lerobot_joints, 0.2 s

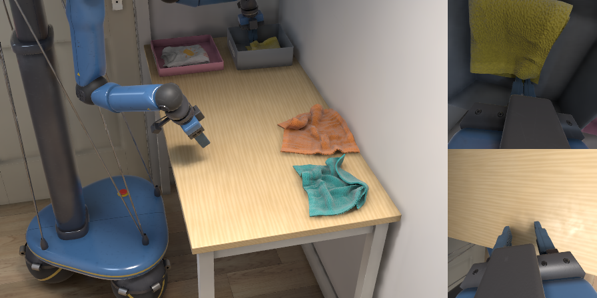R joints 47 -14 125 33 -106 -51, 348 -334 80, 41 32 -85, 30 -93 -21, 50. L joints 13 42 45 2 -80 -103, 676 350 28, 13 0 -99, -99 -1 -13, 5. Torso joints 667. Base. Camera 147 -1751 1093, 15 79 -60, 98 -19 0
{"right_j1.pos": 47.0, "right_j2.pos": -13.6, "right_j3.pos": 124.9, "right_j4.pos": 32.5, "right_j5.pos": -105.8, "right_j6.pos": -51.1, "right_grip.pos": 53, "left_j1.pos": 13.3, "left_j2.pos": 41.5, "left_j3.pos": 45.4, "left_j4.pos": 1.8, "left_j5.pos": -79.7, "left_j6.pos": -102.9, "left_grip.pos": 5, "t1.pos": 666.8, "forward.pos": 0.0, "left.pos": 0.0, "turn_left.pos": 0.0}

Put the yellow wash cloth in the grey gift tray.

{"right_j1.pos": 47.0, "right_j2.pos": -13.6, "right_j3.pos": 124.9, "right_j4.pos": 32.5, "right_j5.pos": -105.8, "right_j6.pos": -51.1, "right_grip.pos": 53, "left_j1.pos": 13.3, "left_j2.pos": 41.3, "left_j3.pos": 46.7, "left_j4.pos": 1.8, "left_j5.pos": -80.8, "left_j6.pos": -102.8, "left_grip.pos": 6, "t1.pos": 666.8, "forward.pos": 0.0, "left.pos": -0.1, "turn_left.pos": 0.0}
